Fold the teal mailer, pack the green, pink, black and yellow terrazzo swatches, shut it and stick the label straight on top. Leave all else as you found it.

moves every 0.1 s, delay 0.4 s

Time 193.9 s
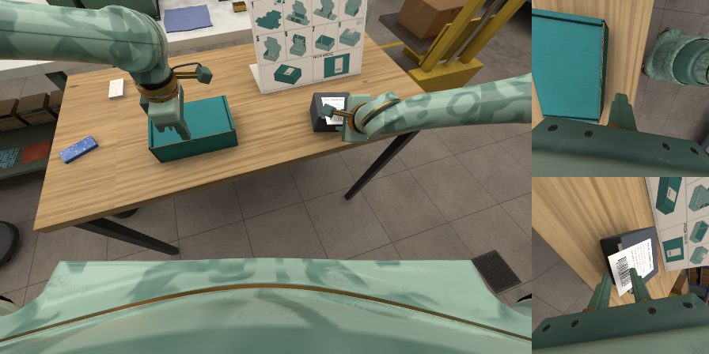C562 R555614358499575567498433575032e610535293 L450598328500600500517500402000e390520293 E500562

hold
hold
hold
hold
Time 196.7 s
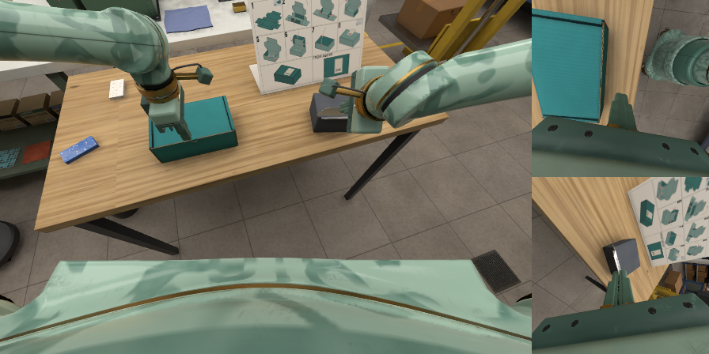C562 R546586342500574567500433574000e611518290 L450598329500600500517500402000e390520293 E500562

B515519528
B519524534
B521527538
B522528541
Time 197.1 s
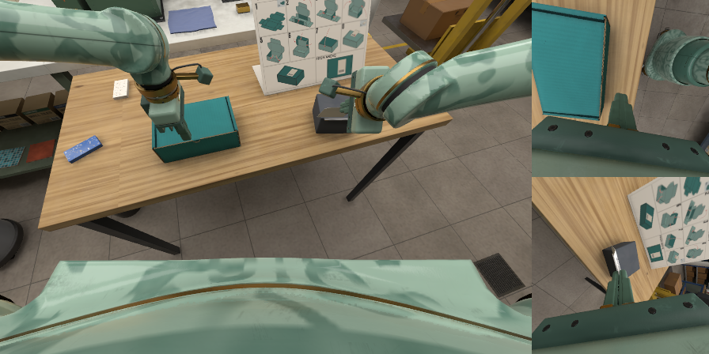C562 R545586342500574567500433574000e611518289 L449598329499600500517500402000e391521294 E500562

B521528540
B519525536
B517521531
B513516523
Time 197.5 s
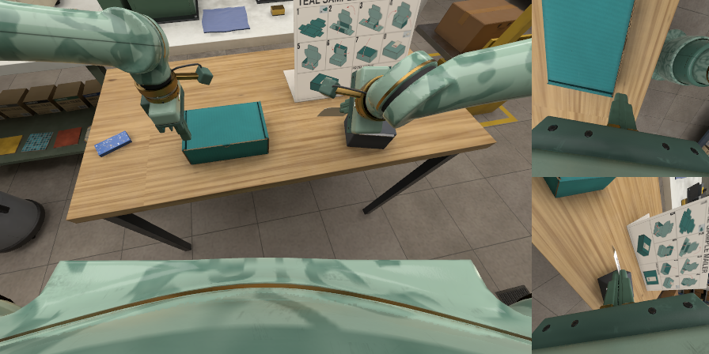C562 R546586342500574567500433574000e613518287 L450598329500600500517500402000e393520294 E500562

R502499499500500501500 B507509513
hold
hold
hold
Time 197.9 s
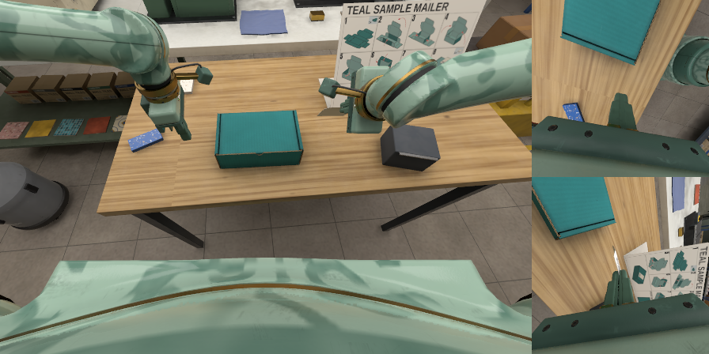C562 R546586342500574567500433574000e613518288 L450599329500600500517500402000e392520293 E500562

hold
hold
hold
hold
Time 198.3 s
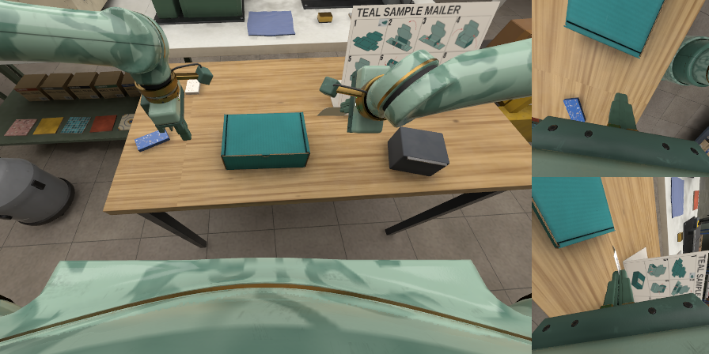C562 R546585342500574567500433574000e611518290 L450598329500600500517500402000e390521294 E500562

R492500500
R482500501
R469500503501499500500
R458500503
